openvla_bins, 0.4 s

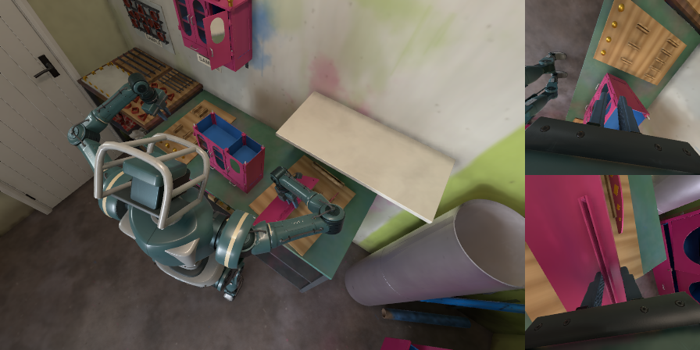R 148 138 1178, 37 66 65, 65 32 -69, 31. L -445 -276 1128, 14 36 92, 40 -87 28, 20. Base. Camera 1234, 3 -51 -86

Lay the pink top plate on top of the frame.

124 123 125 121 135 124 0 128 128 128 128 128 128 46 128 128 128
